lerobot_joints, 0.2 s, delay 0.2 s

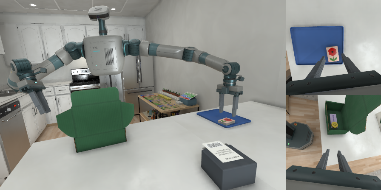R joints 36 51 -33 119 73 -88 -44, 550 -251 1109, 19 38 -91, 98 0 20, 35. L joints 52 73 -67 60 88 -73 -83, 501 760 1000, 0 0 -100, 93 38 0, 69. Torso joints 929. Base. Camera 1303 222 1325, -97 5 -22, 6 100 -6
{"right_j1.pos": 36.0, "right_j2.pos": 50.7, "right_j3.pos": -33.0, "right_j4.pos": 118.8, "right_j5.pos": 72.9, "right_j6.pos": -88.4, "right_j7.pos": -44.4, "right_grip.pos": 27, "left_j1.pos": 52.0, "left_j2.pos": 73.3, "left_j3.pos": -67.0, "left_j4.pos": 59.6, "left_j5.pos": 88.0, "left_j6.pos": -73.1, "left_j7.pos": -83.3, "left_grip.pos": 54, "t1.pos": 928.5, "forward.pos": 0.0, "left.pos": 0.0, "turn_left.pos": 0.0}

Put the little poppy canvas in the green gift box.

{"right_j1.pos": 36.0, "right_j2.pos": 50.7, "right_j3.pos": -32.9, "right_j4.pos": 118.9, "right_j5.pos": 72.9, "right_j6.pos": -88.3, "right_j7.pos": -44.4, "right_grip.pos": 27, "left_j1.pos": 48.0, "left_j2.pos": 69.6, "left_j3.pos": -67.0, "left_j4.pos": 54.3, "left_j5.pos": 88.5, "left_j6.pos": -68.2, "left_j7.pos": -85.6, "left_grip.pos": 54, "t1.pos": 928.7, "forward.pos": 0.2, "left.pos": 0.1, "turn_left.pos": 0.0}
